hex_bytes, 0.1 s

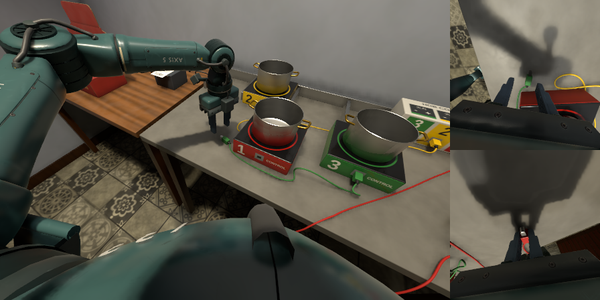R 535 421 81, -42 87 -25, 51 0 -86, 15. L -16 361 423, 0 100 -1, 75 1 66, 45. Base. Head 11 49. Camera 438, 0 75 66, 100 0 0

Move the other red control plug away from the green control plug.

800800800800800800FFF80080080080080080096F800800800800800
